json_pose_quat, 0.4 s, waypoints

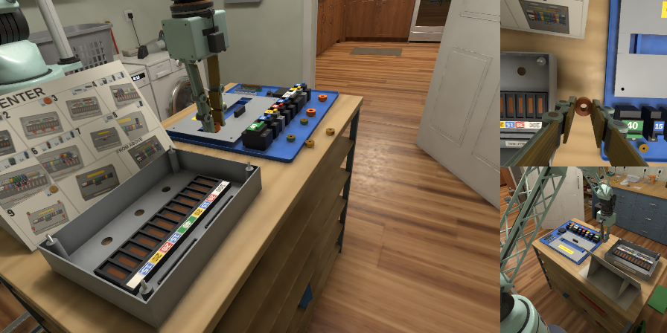R 855 42 1010, 1 1 -100, 5 100 1, 28. Base. Camera 1305 -487 1312, -46 69 -55, 86 51 -9
{"arm": {"position": [0.855, 0.042, 1.010], "rotation": [0.004, 0.025, 1.000, 0.007], "gripper": 0.028}, "base": [0.000, 0.000, 0.000]}

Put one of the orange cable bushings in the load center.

{"arm": {"position": [0.817, -0.098, 0.992], "rotation": [-0.002, 0.092, 0.996, 0.002], "gripper": 0.000}}
